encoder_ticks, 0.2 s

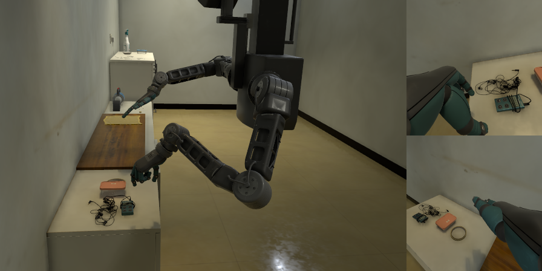R joints 71 95 -83 111 119 -43 -9, 453 -383 278, -13 42 -90, 96 29 0, 29, tips 55 104 74, 27 144 96, 4 154 102, -18 145 97. L joints 16 35 -42 126 10 -86 78, 459 113 160, 5 -29 -96, -94 -34 6, 40, tips 15 -9 124, 15 -84 126, 6 -44 74, -10 -40 66. Torso joints 56. Base. Camera 452 1412 715, -15 -95 -28, -99 15 4
2859,3131,1103,3311,3400,1557,1950,29,55,104,74,27,144,96,4,154,102,-18,145,97,2228,2443,1572,3481,2159,1073,2931,40,15,-9,124,15,-84,126,6,-44,74,-10,-40,66,56,0,0,2048

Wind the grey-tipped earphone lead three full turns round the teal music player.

2859,3131,1103,3311,3400,1558,1950,29,55,104,74,27,143,97,4,153,102,-18,145,97,2255,2396,1519,3503,2073,895,2962,40,15,-9,124,15,-84,125,6,-44,74,-10,-40,66,56,0,0,2048
